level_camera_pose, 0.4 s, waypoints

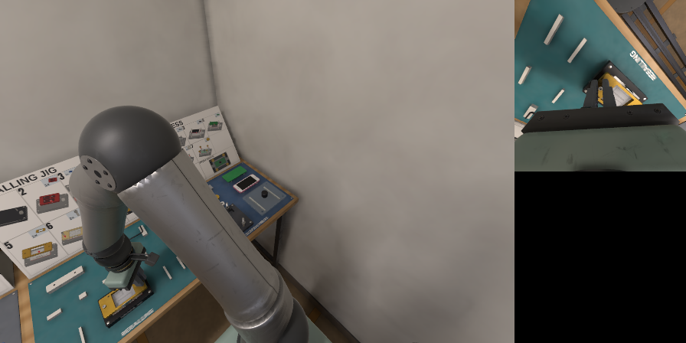R -348 657 252, 0 100 -1, 1 -1 -100, 8. Base. Camera 706, 0 67 75, 100 0 0
R413664313500600499501499400008 B500500500

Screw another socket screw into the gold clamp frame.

R412664314500600500580500440000
